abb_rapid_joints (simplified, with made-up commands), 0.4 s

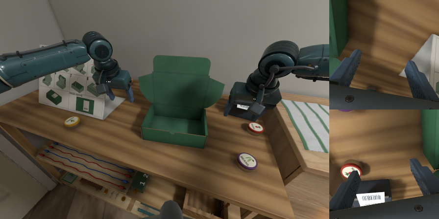R joints 126 50 -121 111 -85 74 -110, 475 -239 129, 26 -5 -96, 23 97 1, 79. L joints 99 41 -89 92 86 -85 42, 554 189 135, 28 -4 -96, 15 99 0, 70. Torso joints 263. Base. Head 2 38. Camera 116 3 423, 79 3 -61, 4 -100 0
T_ROB_R: MoveAbsJ [125.6,50.3,-120.8,111.4,-84.5,74.1,-110.2], v10, fine, tool0;
T_ROB_R: g_MoveTo 79.3;
T_ROB_L: MoveAbsJ [98.9,40.9,-88.7,91.6,86.0,-84.9,42.2], v10, fine, tool0;
T_ROB_L: g_MoveTo 70.3;
Set_torso [262.7];
Set_base [0.0,0.0,0.0];
Set_head [2.2,37.9];

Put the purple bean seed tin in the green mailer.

T_ROB_R: MoveAbsJ [128.5,53.5,-124.4,122.3,-86.0,76.1,-87.8], v200, fine, tool0;
T_ROB_R: g_MoveTo 79.6;
T_ROB_L: MoveAbsJ [98.9,40.8,-88.6,91.5,86.0,-85.0,42.2], v10, fine, tool0;
Set_base [0.0,-0.1,0.0];
Set_head [2.3,37.8];
